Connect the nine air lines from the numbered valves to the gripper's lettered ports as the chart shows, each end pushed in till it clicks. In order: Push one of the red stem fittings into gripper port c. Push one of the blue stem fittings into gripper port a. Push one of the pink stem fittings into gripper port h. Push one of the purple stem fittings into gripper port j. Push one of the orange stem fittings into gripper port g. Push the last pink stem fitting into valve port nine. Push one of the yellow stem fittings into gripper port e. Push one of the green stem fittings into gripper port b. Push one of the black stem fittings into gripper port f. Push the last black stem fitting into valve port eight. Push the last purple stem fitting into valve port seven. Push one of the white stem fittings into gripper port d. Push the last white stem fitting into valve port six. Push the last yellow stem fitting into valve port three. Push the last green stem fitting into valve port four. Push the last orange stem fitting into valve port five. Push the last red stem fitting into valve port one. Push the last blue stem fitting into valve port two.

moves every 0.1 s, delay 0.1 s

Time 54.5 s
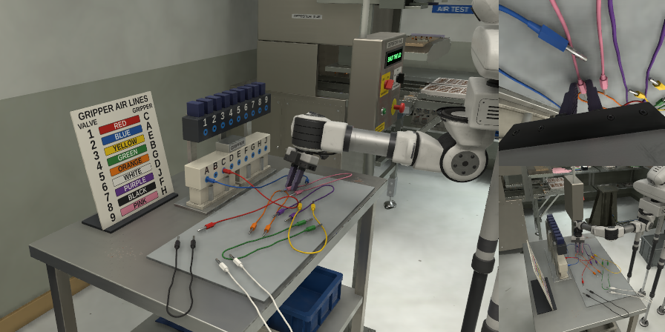C520 R529655614467591474563500422014e535583542

hold
hold
hold
R503488496e500490496
R508474490e499482488
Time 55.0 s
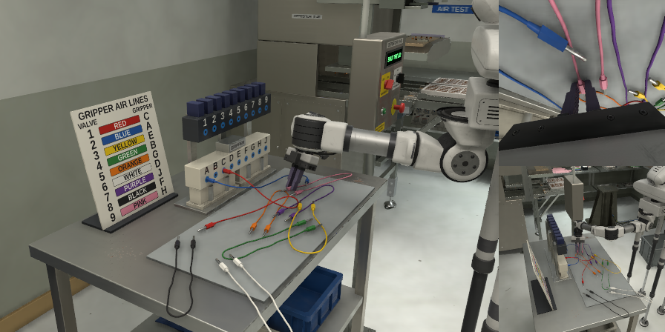C520 R529655614467591473563500422013e535583542

R515461483e499476482
R519456479500501500500e500475481
R512448489500504500500e503471486
R502443503500510500500e505471493
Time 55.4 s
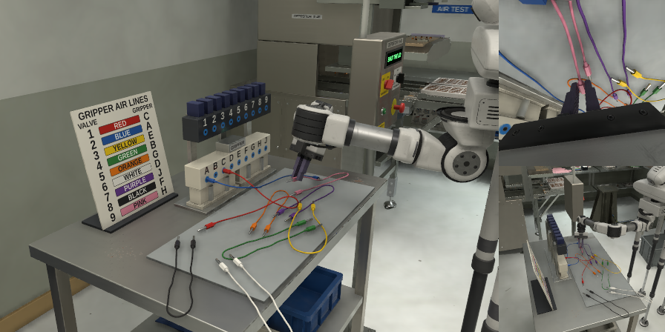C520 R534642608467591475562501422013e534575536

R493454518499521500500e506477501
R488472525499531501500e504486501
R486489530500536501500e501497500
R486496530501537501500e499502498
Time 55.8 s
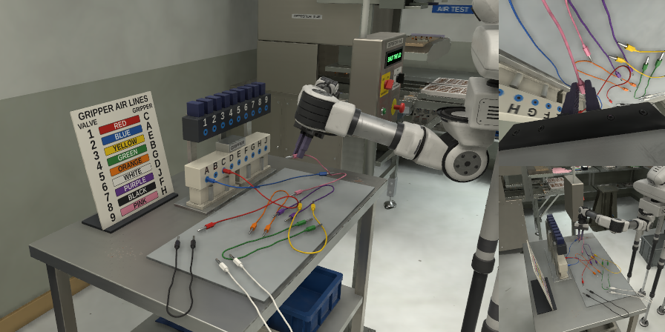C520 R533624613462591483540500408013e536565535

R487500529500537501500e497507495
R487501529500537501500e497507494
R485503530501536501500e497509496
R483506530501535500500e496513495
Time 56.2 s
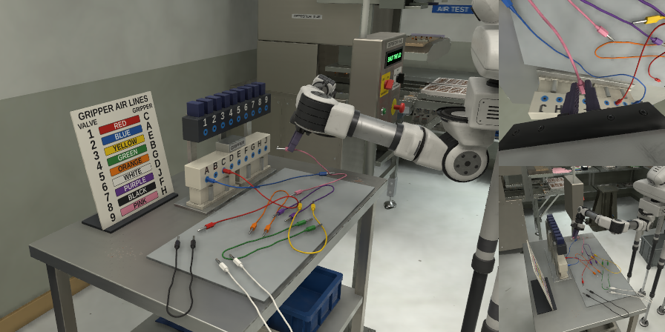C520 R527624625458591504490500400013e536567533

R479514529500529500500e496518501
R477521527500523500500e497519506
R479523521500513501500e498518508
R483520514501506501500e499514508
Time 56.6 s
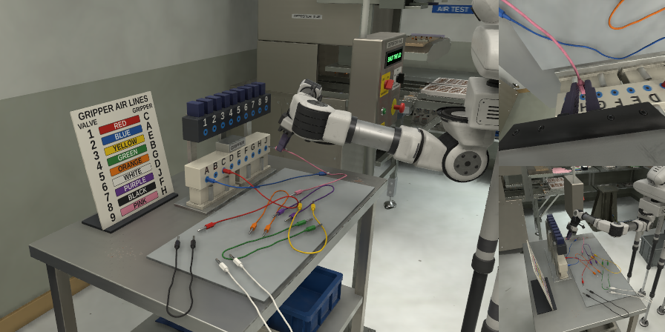C520 R519629636464591520451500413013e534573534

R491512507e499510503
R496505502e500503502
hold
hold
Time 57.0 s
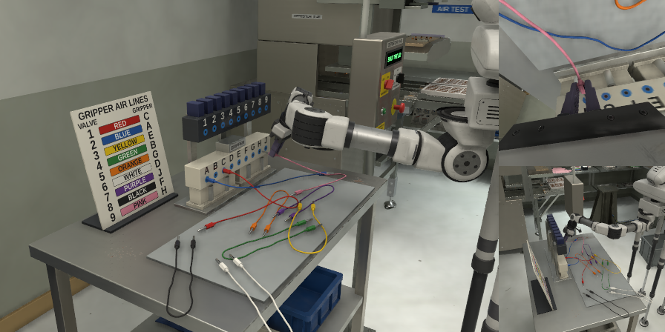C520 R515634640465591523446501416013e534577536

hold
R499500501499499498500
R497500503498499496500
R496500504
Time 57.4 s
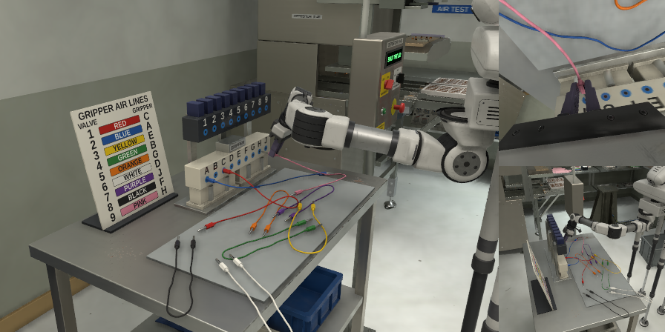C520 R514634640466591522447501415013e534577536

R495501503
R495500503
R494500504
R492500505
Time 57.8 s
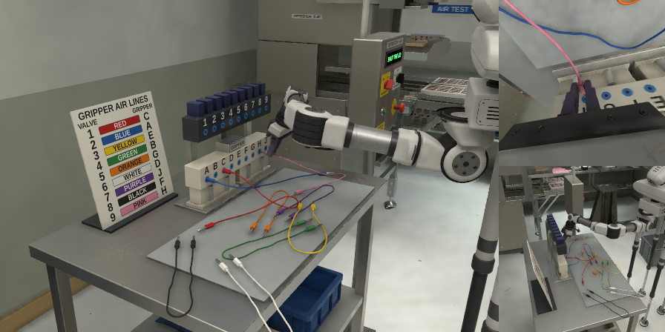C520 R512634642468592521447501415013e534578539

R490500506
R488500507
R487500508
R485500509
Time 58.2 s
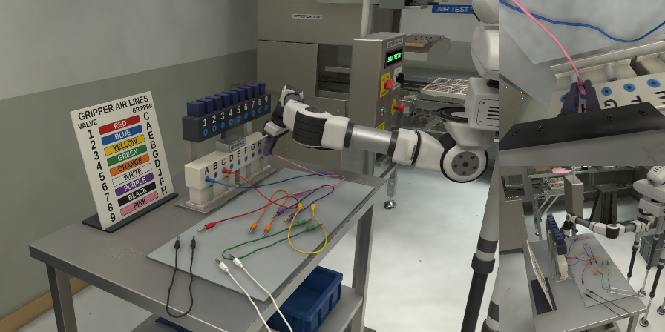C520 R509634644468592521447501415013e535579541

R485500509
R488501507
R493501504
R497501501
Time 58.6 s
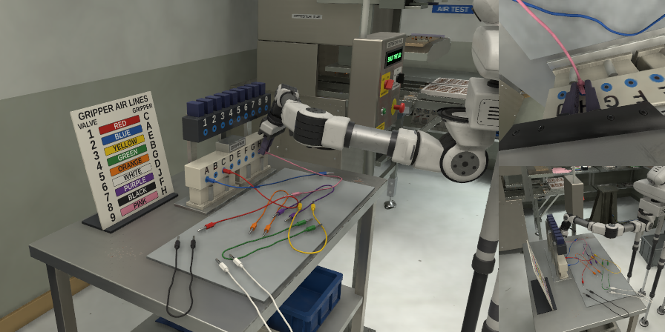C520 R506634646469593520447500415013e536580544

R501501499e499494494
R502501498e499494495
R502500498500500501500e499498498
hold
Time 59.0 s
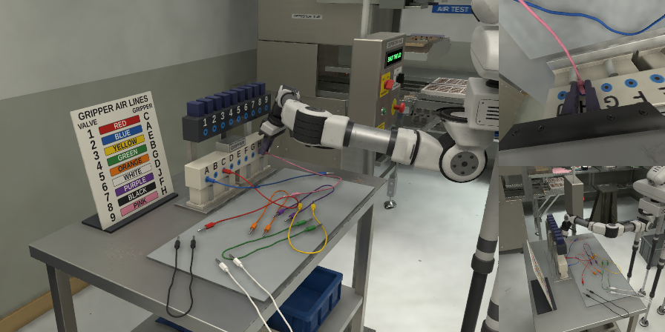C520 R506634646467592521447501415013e535578543

hold
hold
R500499500500500500500
hold
hold
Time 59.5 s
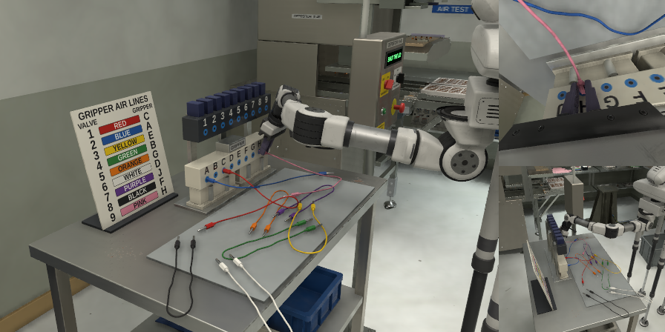C520 R506634645467592521447501415013e535579543

hold
R501499499500500500514
R501499499500500500510
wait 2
R500500500
hold
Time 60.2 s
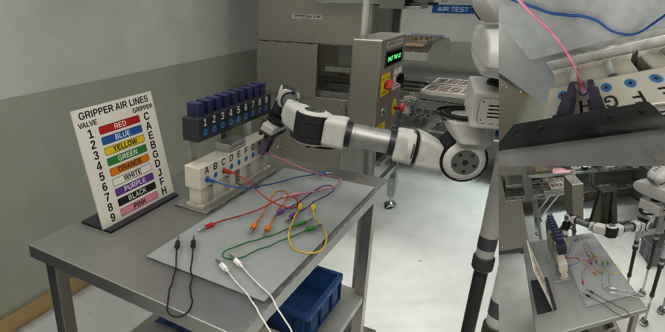C520 R507634645468592521447501415023e535579543

R503496498
R512487493
R520479484499497500500
R525476472499492500500e498480478
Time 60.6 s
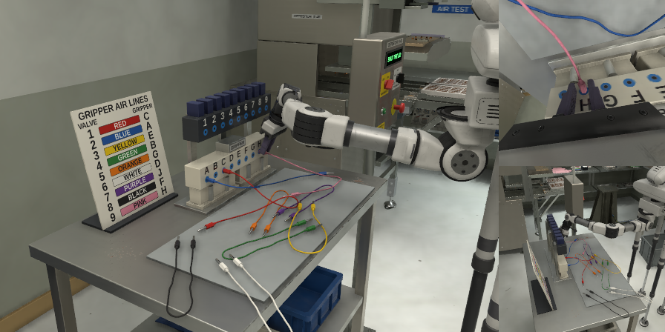C520 R508632644467592521447501415023e535578542

R523480460500484500500e498478472
R515490448500474500500e498482468
R507500441500467500497e498488468
R502506439500463500500e499491469
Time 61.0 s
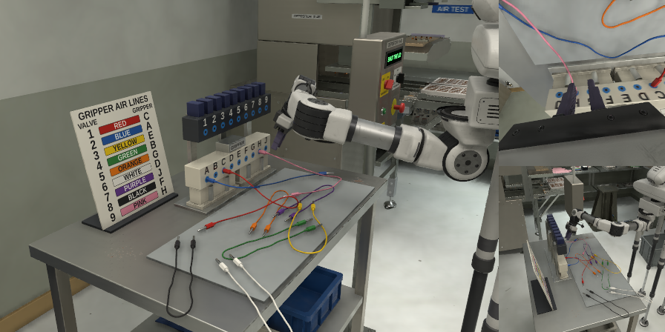C520 R517624630463592514465500406023e534570531

R500507438499462500500e500493471
R500507438499462500500e500495471
R500507438499462500500e501497471
R500508438499462500500e502498470
